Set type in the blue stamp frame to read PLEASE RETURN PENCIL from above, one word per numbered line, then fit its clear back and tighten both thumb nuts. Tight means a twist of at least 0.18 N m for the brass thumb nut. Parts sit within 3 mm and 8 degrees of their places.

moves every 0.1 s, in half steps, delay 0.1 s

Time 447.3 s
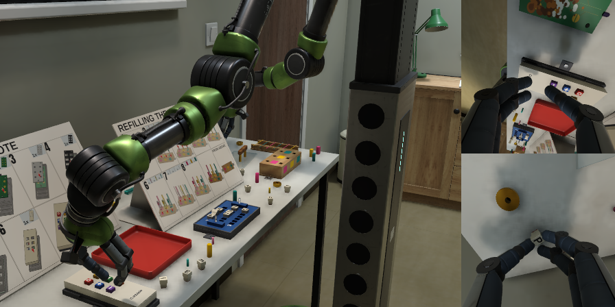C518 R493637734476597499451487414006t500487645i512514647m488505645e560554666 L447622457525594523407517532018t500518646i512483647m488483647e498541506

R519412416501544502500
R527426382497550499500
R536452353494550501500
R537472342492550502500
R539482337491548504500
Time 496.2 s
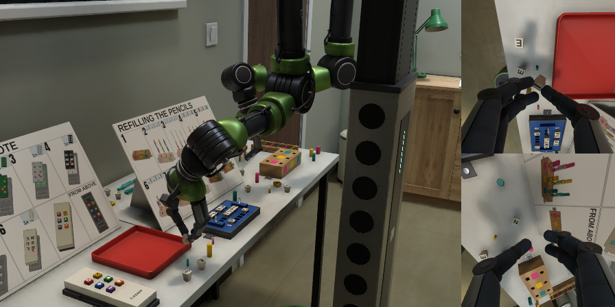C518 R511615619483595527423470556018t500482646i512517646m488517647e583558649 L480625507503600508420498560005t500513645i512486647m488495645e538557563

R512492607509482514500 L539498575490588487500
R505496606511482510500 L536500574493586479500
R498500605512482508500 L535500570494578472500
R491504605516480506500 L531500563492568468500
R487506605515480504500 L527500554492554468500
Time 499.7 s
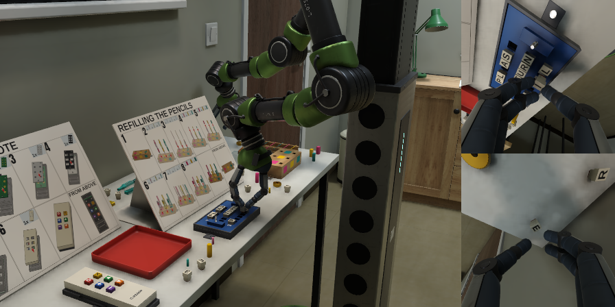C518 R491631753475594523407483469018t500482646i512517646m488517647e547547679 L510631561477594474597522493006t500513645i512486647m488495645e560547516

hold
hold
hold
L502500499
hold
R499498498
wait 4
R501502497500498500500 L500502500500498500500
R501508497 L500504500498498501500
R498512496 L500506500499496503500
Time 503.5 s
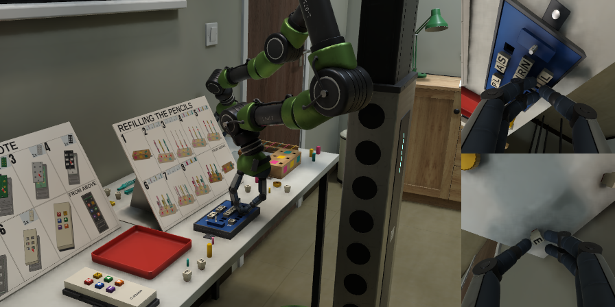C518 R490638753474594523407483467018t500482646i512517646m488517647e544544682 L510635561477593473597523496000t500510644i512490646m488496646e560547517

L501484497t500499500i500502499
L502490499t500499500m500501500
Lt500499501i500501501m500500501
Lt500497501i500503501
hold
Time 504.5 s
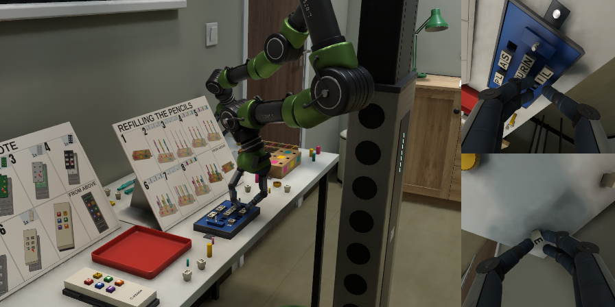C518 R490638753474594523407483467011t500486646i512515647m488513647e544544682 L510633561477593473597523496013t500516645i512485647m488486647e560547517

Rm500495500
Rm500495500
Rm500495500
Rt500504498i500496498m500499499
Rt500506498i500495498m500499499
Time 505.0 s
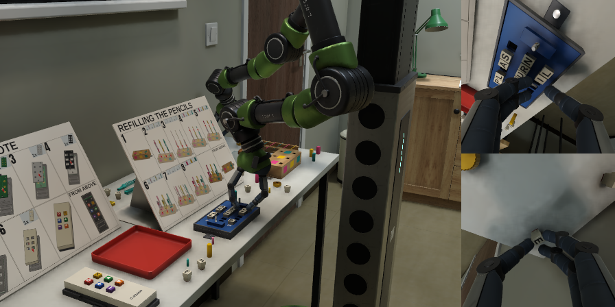C518 R490638753474594523407483467008t500486646i512515647m488506647e544544682 L510633561477593473597523496018t500518645i512483647m488483647e560547517

hold
Ri500495498m500499499 L500486496498484501500
L496466491496462502500
Ri500494498 L492458482490442502500
L487462473484430503500
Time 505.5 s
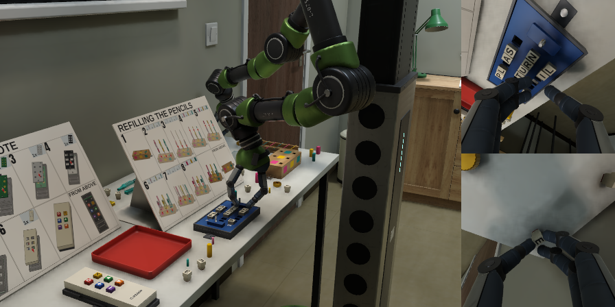C518 R490638753474594523407483467005t500488645i512515647m488505645e544544682 L510630561480593469597523507018t500518645i512483647m488483647e561547518

R502490499 L485474467477426502500
R501478497 L483484464474426501500
R503450479502510499500 L481492465471426500500
R509418452504524498500 L480498465469428499500
R520414409504534498500 L475502470471428498500
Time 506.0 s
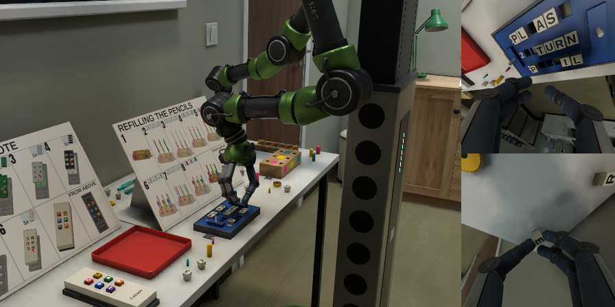C518 R490634752475594524406483470005t500488645i512515647m488505645e546546680 L507625554501586449581530551018t500518645i512483647m488483647e564550529

R528430375502536499500 L471504471471430498500
R536458349499534503500 L470504472475432498500
R538476339498530505500 L471504471478438499500
R539484337498528510500 L479502470485444500500
R539486337500528513500 L488500468489452501500
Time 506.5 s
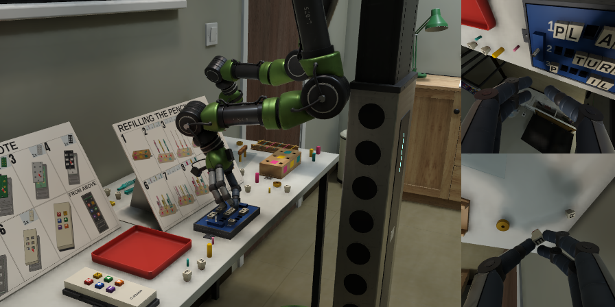C518 R495622725481593531402482492005t500488645i512515647m488505645e559555663 L501626548530575441549541577018t500518645i512483647m488483647e556554541

R541486336499526518500 L493498466496458502500
R541488336498526521500 L497498464502466504500
R543488335498524523500 L496496467507472506500
R541488336494524525500 L494496468508476507500
R542488337491526524500 L492496468510478508500
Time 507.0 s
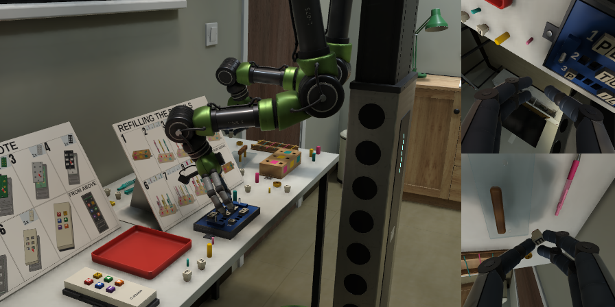C518 R503619692474590535405469510005t500488645i512515647m488505645e580558648 L500626541544575451526542587018t500518645i512483647m488483647e554555549

R540486338489528523500 L490498469511480510500
R540486338484530518500 L490498469514482511500
R540486338481530516500 L492498468514482511500
R534490336477530508500 L492498468513482514500
R530492336477530502500 L492498468513482514500
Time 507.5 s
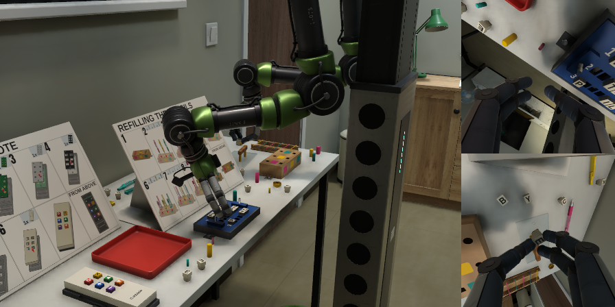C518 R510616659468588534415457532005t500488645i512515647m488505645e598557648 L498625535545582465510534593018t500518645i512483647m488483647e554555555

R517498336479530492500 L492498468512484516500
R502504334483528486500 L492498468512484516500
R487512334486528480500 L492498464514480520500
R478518334491526476500 L491498456515474522500
R469522334496526473500 L487496444516464526500
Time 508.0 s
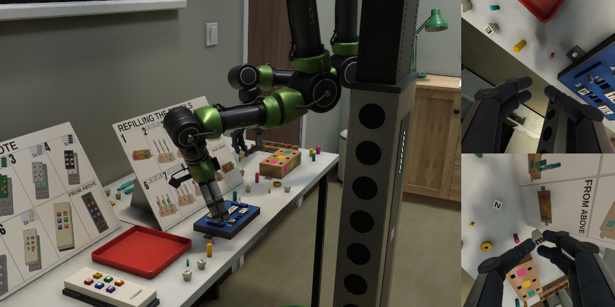C518 R511617625481594530422467553005t500488645i512515647m488505645e590558651 L496625528538590479493525597018t500518645i512483647m488483647e552555560

R463524334501526473500 L483496435514454526500
R461524335505526478500 L479498426512444521500
R462526337505528482500 L476500419509434515500
R463530345503528488500 L473504418506428508500
R466538355502530495500 L475508421503424501500
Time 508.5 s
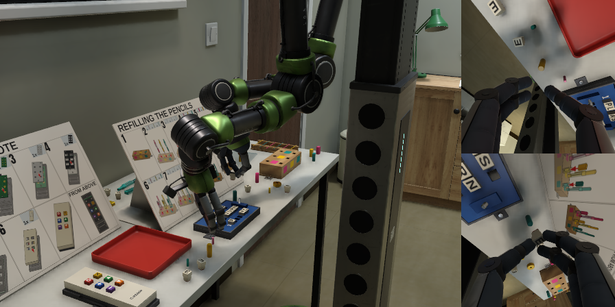C518 R504622592502594534429478566005t500488645i512515647m488505645e563556636 L491625515527596501455512589018t500518645i512483647m488483647e542557563

R477540387501526497500 L477520431499424494500
R487540424501520502500 L479532441499426489500
R496532462500514500500 L488540459499438489500
R500526485 L494540478499454489500
R503516497 L499530494501472493500
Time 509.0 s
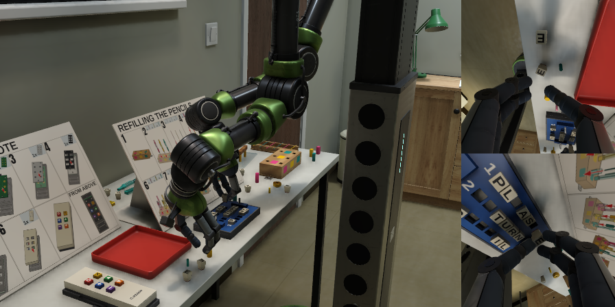C518 R499630573509593535439477576005t500488645i512515647m488505645e547548620 L486631502528595516418515556018t500518645i512483647m488483647e533558554

L502516499500486496500
R503502501499500503500
hold
hold
hold
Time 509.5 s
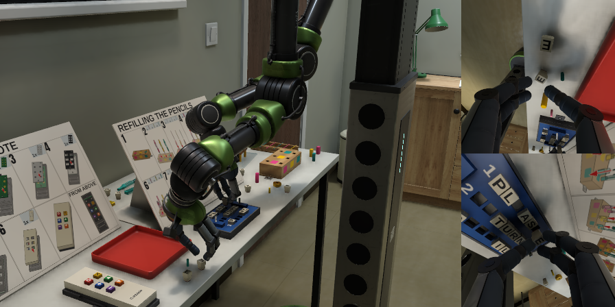C518 R499632573509593535440477576005t500488645i512515647m488505645e547547619 L486634502529594519414517548018t500518645i512483647m488483647e532558553

hold
hold
hold
L503498503
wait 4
R501502502 L501500502
R501504502501500497500 L501504502
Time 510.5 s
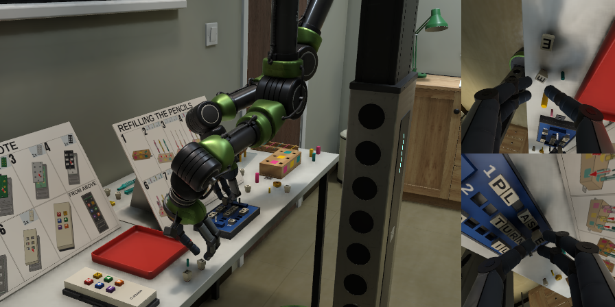C518 R499632573509593535440477576005t500488645i512515647m488505645e547547619 L486634502529594519414517548018t500518645i512483647m488483647e532558553

R500508500 L501508502
R500508500 L500512500
R500510500 L502512499498498501500
R501510502 L503514501
R501510502 L503514501
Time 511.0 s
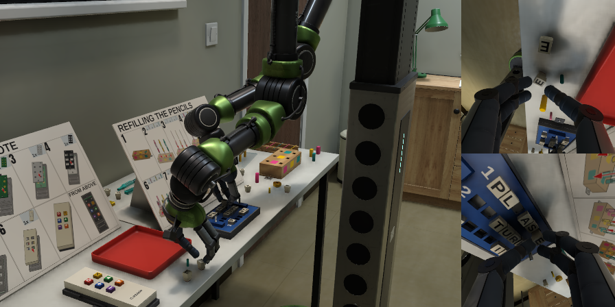C518 R499634573510593535439478576005t500488645i512515647m488505645e545546618 L486636502529594519414517548018t500518645i512483647m488483647e531558553

R503510501500500500500 L503514501
R503508501 L503510501
hold
R503502501
hold
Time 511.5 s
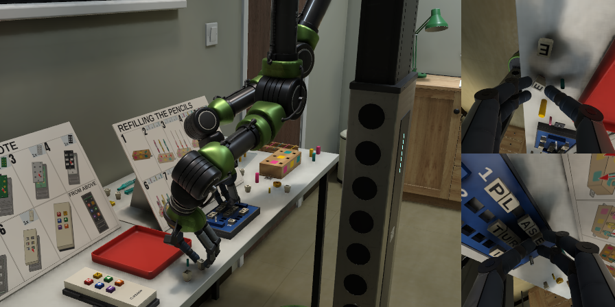C518 R499635573510593535439478576005t500488645i512515647m488505645e544545617 L486639502529594518414517547018t500518645i512483647m488483647e531558552

hold
Rt500502499i500493498
Lt500499500i500501500m500502500
Rt500501500i500497499 Lt500495500i500505500m500506500
Rt500500501i500501500
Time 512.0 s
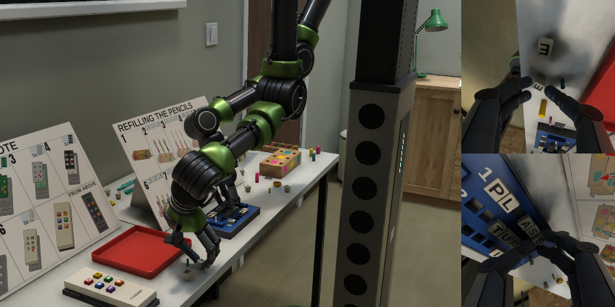C518 R499636573510593535439478576005t500488645i512515647m488505645e544545617 L486639502529594518414517547017t500517645i512483647m488484647e531558552

Rt500498500i500502500m500502500 Lt500495500i500505500m500506500
Rt500497500i500503500m500504500 Lt500500499i500501500m500506500
Rt500495500i500503500m500505500 Lt500501500m500506500
Rt500494500i500503499 Lm500506499
Rt500493501 Lt500495499i500504499m500502499
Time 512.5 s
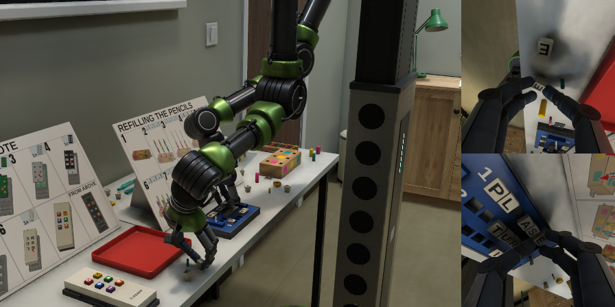C518 R499636573510593535439478576009t500488644i512519647m488509645e544545617 L486639502529594518414517547009t500515645i512486647m488493647e531558552

Rt500493501i500500499 Lt500493498i500505498m500501498
Rt500493502i500498500m500501500
Rt500492502 Li500506498
R504494500t500492502 Lt500496499
R504486500t500491502
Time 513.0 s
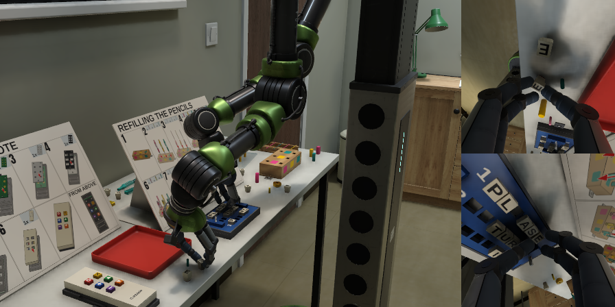C518 R498636573510593535439478576011t500486644i512518647m488510645e544545617 L486639502529594518414517547005t500512645i512486647m488495645e531558552

R504464500
R504438498t500492502
R502410499498504501500t500499501m500504501 L503490501
R503390501498506501500t500503500m500505501 L503480501
R502378504495508503500t500504500m500505501 L502460504500518504500
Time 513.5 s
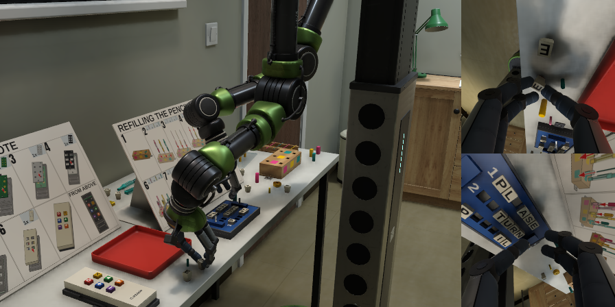C518 R499625573510593534440478577020t500478646i512518647m488512645e547547620 L486638502529594518413517547005t500512645i512486647m488495645e531558552

R503372505493510503500m500504501 L503442507497544512500
R501372513489514505500i500499500 L507436519498568519500
R501376526490518507500 L513440534498582519500
R501388546488522508500 L520456552498586514500
R500406571489526510500 L525472563495588509500
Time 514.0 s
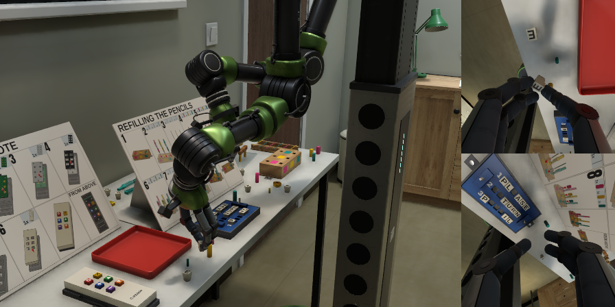C518 R499599575509596527448481583018t500481646i512517647m488517646e552551626 L487627505524597506436511576005t500512645i512486647m488495645e534558556

R498428591492528510500 L526486576492586502500
R498446609493530510500 L529494581487584491500
R497462618495532509500 L526498580483574482500
R500476623496534511500 L521500570478560473500
R499484626498532510500 L515502557478544473500
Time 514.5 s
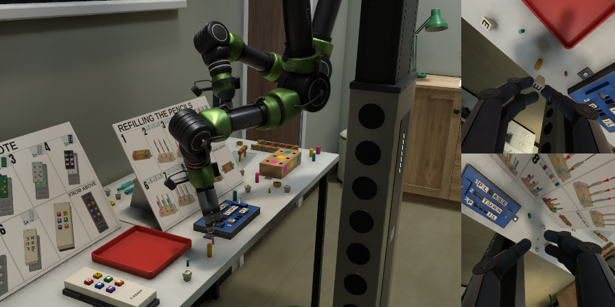C518 R498586595507598519468484593018t500481646i512517647m488517646e560555637 L492625520526595483489520597005t500512645i512486647m488495645e546556564

R500490628499532512500 L511502543479532474500
R500490628501530511500 L508502536482524480500
R500492628501530513500 L508502532483520482500
R497490627503530512500 L508502532482518484500
R497490627506530513500 L511500533482518484500
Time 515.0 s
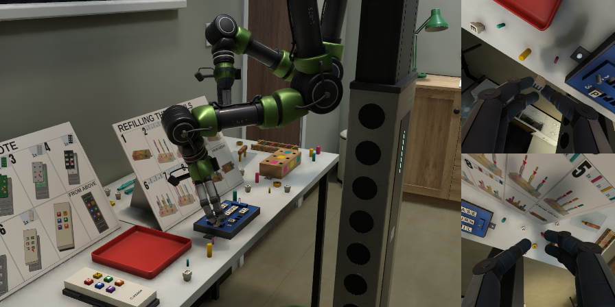C518 R497584621503599516491484598018t500481646i512517647m488517646e571558646 L494625528535586463515534593005t500512645i512486647m488495645e553555558

R497490627506530513500 L511500533483518486500
R499492626508530512500 L512500532483518486500
R497492627509530509500 L512502532482518489500
R497492627509532509500 L511502533482518491500
R490496626509532505500 L511502533485522491500
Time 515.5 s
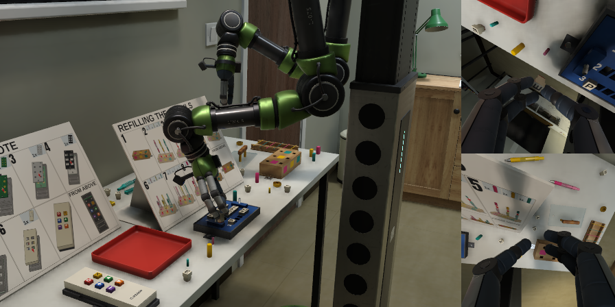C518 R496582647499598519514481597018t500481646i512517647m488517646e578558648 L496625535537576447531544584005t500512645i512486647m488495645e554555551

R482504623510530502500 L509502533489526494500
R469516614507524497500 L503502536494534496500
R459532603505518491500 L498502538502544499500
R448552583500510485500 L505502535511552499500
R443570562495502480500 L522500527519560498500
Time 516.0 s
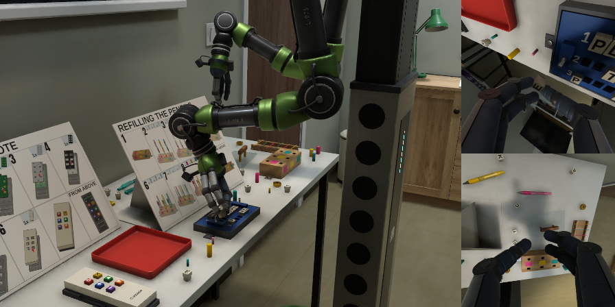C518 R491586671505597523531477592018t500481646i512517647m488517646e573558651 L497626542525572435551547572005t500512645i512486647m488495645e554555544

R444588537491498476500 L536496521524566495500
R453602513487496473500 L539494517528572494500
R465612492486496474500 L534494517532576494500
R478618477484496474500 L527498521534580493500
R488618468486498480500 L521504521533582491500
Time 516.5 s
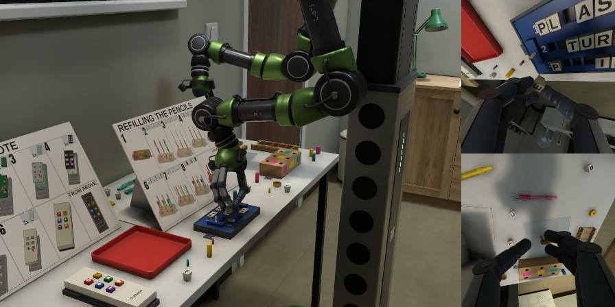C518 R481606677523596515526479594018t500481646i512517647m488517646e556555657 L502625547497583444582534546005t500512645i512486647m488495645e563551535

R493614466490500483500 L517510523532582492500
R496606467493502490500 L513518518527576492500
R499594470495502494500 L511524515523566492500
R500576476 L509528509516548492500
R501554482 L506524504509528496500
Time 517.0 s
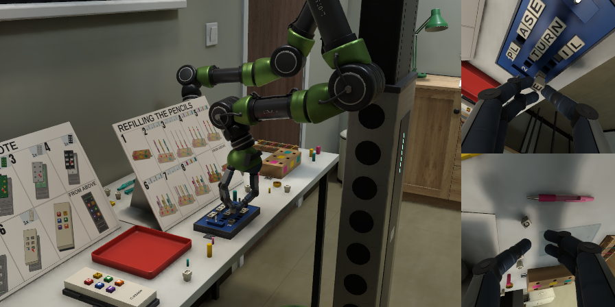C518 R480628670533594509524483596018t500481646i512517647m488517646e546551658 L504629551478593469597523502005t500512645i512486647m488495645e570546527

R502532490500500500500 L503518501
R502516495
hold
hold
hold
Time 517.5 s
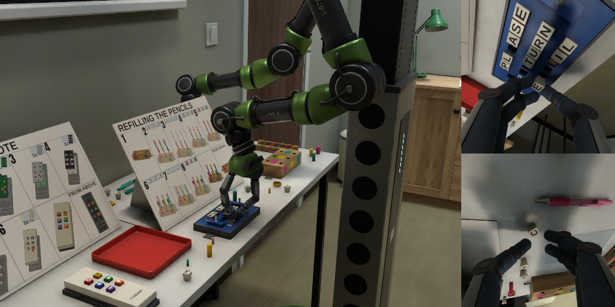C518 R480634668534594509524483596018t500481646i512517647m488517646e544550658 L505632552477594473597522494005t500512645i512486647m488495645e570546527

hold
R502502499 L504502498
R501506497 L504506498
R501510497 L504508498
R501512497499502503500 L504510498
R499512498 L504512498
R502512499 L502512499
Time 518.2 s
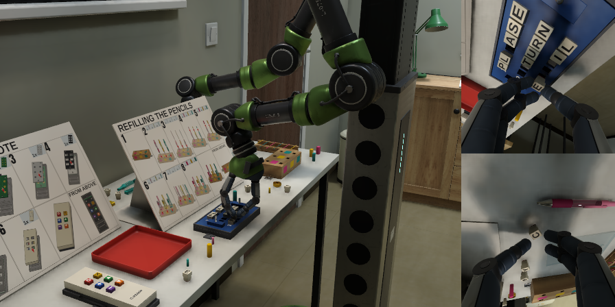C518 R480636668533594508524483596018t500481646i512517647m488517646e543550659 L505633551477594473597522494005t500512645i512486647m488495645e570546527

R502512499500500500500 L502512499
R502512499 L502510499
L502508499
hold
hold
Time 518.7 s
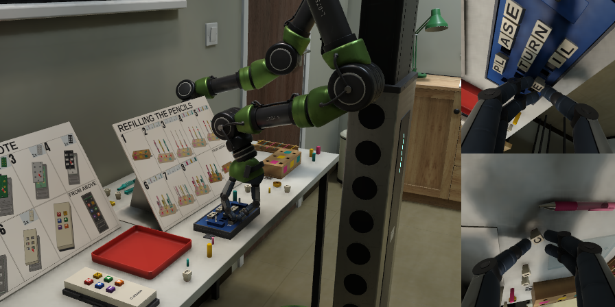C518 R480638668533594508525483595018t500481646i512517647m488517646e542549659 L505636551477594473597522494005t500512645i512486647m488495645e570546527

R502500499
hold
Rt500502500i500499500m500499500 Lt500497499i500507498
Rt500506500i500495500m500495500 Lt500499499i500503499
Lt500501500i500499500
Rt500506500i500495500m500495500 Lt500502500i500498500m500498500
Rt500501500i500499500m500495500 Lt500503500i500497500m500497500
Rm500495500 Lt500504500i500496500m500495500
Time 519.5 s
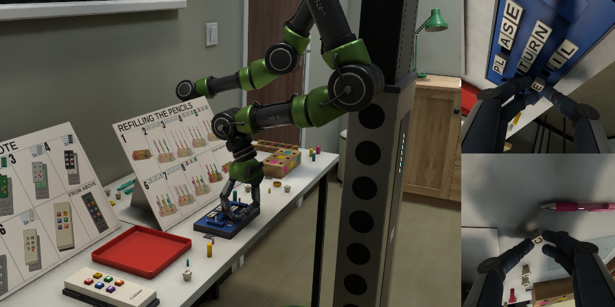C518 R480638668533594508525483595010t500486646i512514647m488512647e542549659 L505636551477594473597522494008t500514645i512484648m488494645e570547527

Rt500500499m500495500 Lt500505500m500495500
Ri500499499m500495500 Li500499499
Rt500504499i500497499m500499500 Lt500504501
Rt500507498i500495498m500499499 Lt500504501
hold
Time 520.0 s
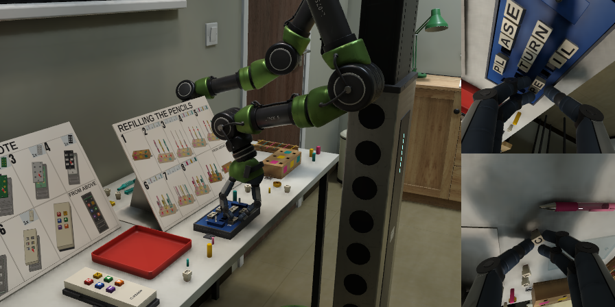C518 R480638668533594508525483595007t500486646i512515647m488506647e542549659 L505635551477594473597522494015t500517645i512482647m488489645e570547527

Ri500494498m500499499 L503492501i500500501
L502482499
L494460487489488505500t500503501
L481438469471468513500t500499500m500497501
R503492501 L467440452456450520500t500498500i500501499m500495501
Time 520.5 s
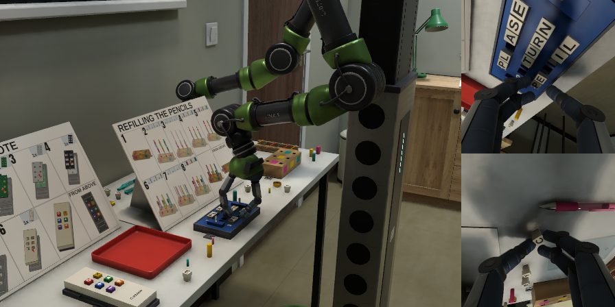C518 R480638668533594508525483595005t500488645i512515647m488506646e542549659 L504632550477593470597523497018t500520646i512481648m488489645e570546527

R503482501 L456460439449436524500
R509462509500486504500 L441486435449428524500
R518440520497464512500 L426502435452424525500m500498501
R541428536498444519500 L423506434458434519500
R571432549500432524500 L439504429466452511500
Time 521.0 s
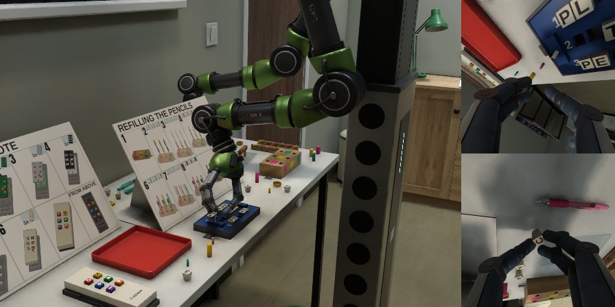C518 R481632670528595511514485598005t500488645i512515647m488506646e546551658 L493626537487573432586543529018t500518646i512483647m488484646e563551535

R596444550507428525500 L459500431478476504500
R614458546513428527500 L476498438489496496500
R613466525515428528500 L484498452498510492500
R602470501515426528500 L487498462502518490500
R577474471512424525500 L486498469506520489500
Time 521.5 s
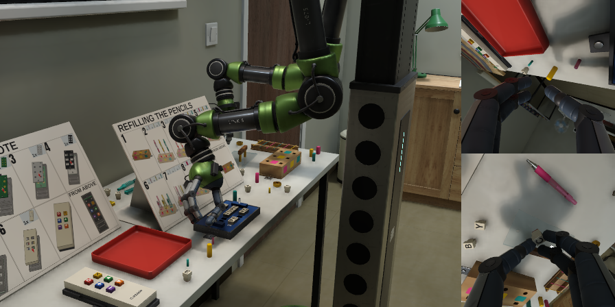C518 R500622679500597524469477592005t500488645i512515647m488506646e572558652 L485626524496564423581547534018t500518646i512483647m488483647e554555545

R553476447508424523500 L487498473506520489500
R533478428504422518500 L488496475508520488500
R519480418500422515500 L490496478508520488500
R511482415500420513500 L490496478509522487500
R506484413497420512500 L493498479509522487500
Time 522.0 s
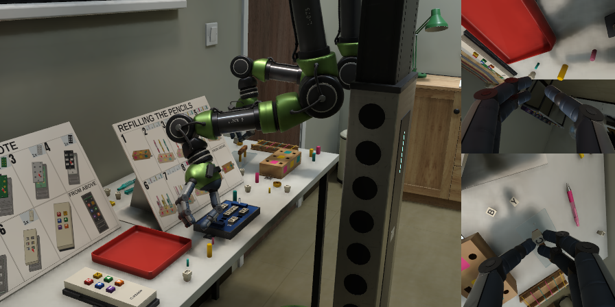C518 R508617666472594520429466562005t500488645i512515647m488506646e594558645 L482625519490568427589538524018t500518646i512483647m488483647e554555548

R504486412499420512500 L495498480509520487500
R499486412498420510500 L496496482509520487500
R499490412498420510500 L496496482509520487500
R498490410499420507500 L496496482509520487500
R499494408498420505500 L497496484509520487500
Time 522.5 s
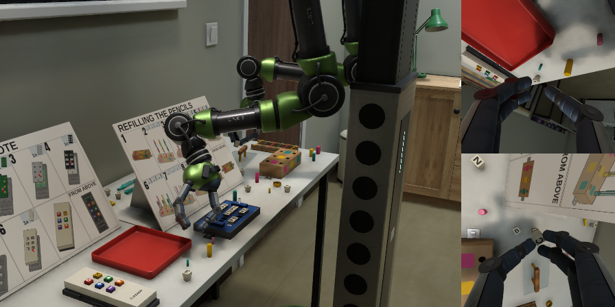C518 R507614648459591498410460514005t500488645i512515647m488506646e600557647 L481625515487574434595528512018t500518646i512483647m488483647e554555550

R498498406500418504500t500503499i500493498 L499496483509520487500
R498502406501418502500 L498496481511522486500
R499506403503418501500 L495496476515526484500
R500510401504420498500 L488494464519534484500
R501514398505420497500 L476494449523544483500
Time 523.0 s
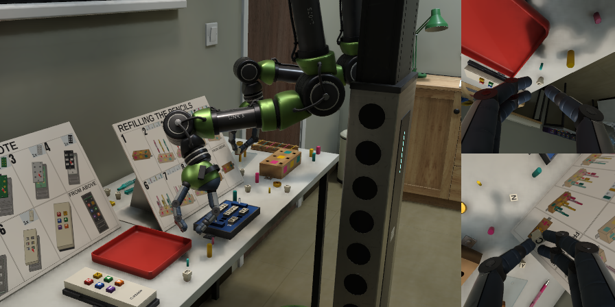C518 R507614628465591476418458462005t500488646i512515647m488506646e597557651 L480624511485581443599517498018t500518646i512483647m488483647e554555553

R499514397508420498500 L466494432526552484500
R499514393508420498500 L457494416526556486500
R500516390509420500500 L447494399525558488500
R501516387510420502500 L436494382524558491500
R502516385512420508500 L430494367520556495500
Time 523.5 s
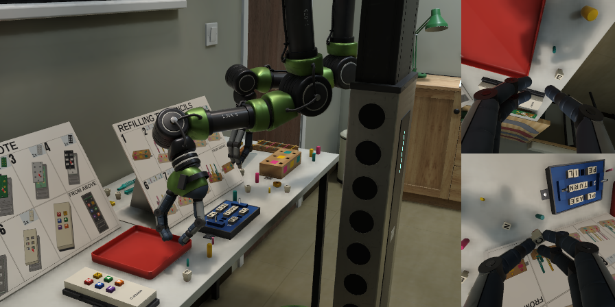C518 R507618605483593467452463421005t500488646i512515647m488506646e586558650 L471624496477592467593511465018t500518646i512483647m488483647e546557557

R502516385510422513500 L425494356517554499500
R503516382508422518500 L420494352512548501500
R503518384506424522500 L418494351508544503500
R504518386505424524500 L418492355503540503500
R504522390504426527500 L420492361502536504500
